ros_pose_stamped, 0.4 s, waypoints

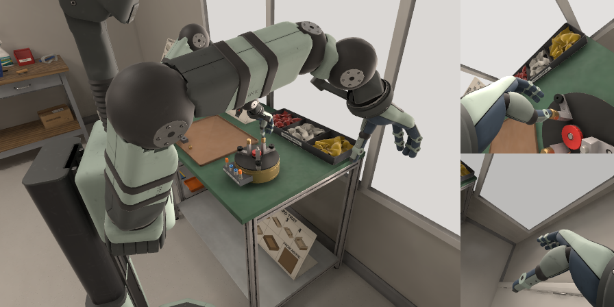R 526 -250 457, 0 0 -100, 100 0 0, 81, tips 13 -10 103, 18 89 104, 3 89 105, -11 90 102. L 527 375 171, 0 0 -100, -79 -62 0, 25, tips 13 -20 105, 20 -58 105, 5 -58 105, -9 -34 56. Base. Camera 180 -625 762, 16 83 -54, 97 -23 -7
right_pose: {position: {x: 0.5260, y: -0.2496, z: 0.4572}, orientation: {x: -0.707, y: -0.707, z: 0.002, w: 0.001}}
right_gripper: {position: 0.0806}
right_thumb: {thumb_x: 0.0125, thumb_y: -0.0103, thumb_z: 0.1033}
right_index: {index_x: 0.0177, index_y: 0.0890, index_z: 0.1043}
right_middle: {middle_x: 0.0033, middle_y: 0.0895, middle_z: 0.1053}
right_ring: {ring_x: -0.0105, ring_y: 0.0899, ring_z: 0.1022}
left_pose: {position: {x: 0.5268, y: 0.3749, z: 0.1714}, orientation: {x: 0.900, y: -0.436, z: 0.000, w: 0.002}}
left_gripper: {position: 0.0249}
left_thumb: {thumb_x: 0.0125, thumb_y: -0.0201, thumb_z: 0.1051}
left_index: {index_x: 0.0200, index_y: -0.0577, index_z: 0.1051}
left_middle: {middle_x: 0.0051, middle_y: -0.0576, middle_z: 0.1051}
left_ring: {ring_x: -0.0087, ring_y: -0.0339, ring_z: 0.0556}
base: {forward: 0.0000, left: 0.0000, turn_left: 0.000}

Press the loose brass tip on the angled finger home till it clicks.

right_pose: {position: {x: 0.5251, y: -0.2498, z: 0.4578}, orientation: {x: -0.707, y: -0.707, z: 0.001, w: 0.000}}
left_pose: {position: {x: 0.5250, y: 0.3747, z: 0.1732}, orientation: {x: 0.900, y: -0.436, z: 0.000, w: 0.001}}
left_gripper: {position: 0.0228}
left_thumb: {thumb_x: 0.0128, thumb_y: -0.0218, thumb_z: 0.1050}
left_index: {index_x: 0.0201, index_y: -0.0574, index_z: 0.1047}
left_middle: {middle_x: 0.0054, middle_y: -0.0581, middle_z: 0.1052}
left_ring: {ring_x: -0.0079, ring_y: -0.0336, ring_z: 0.0551}
base: {forward: -0.0001, left: 0.0001, turn_left: 0.000}
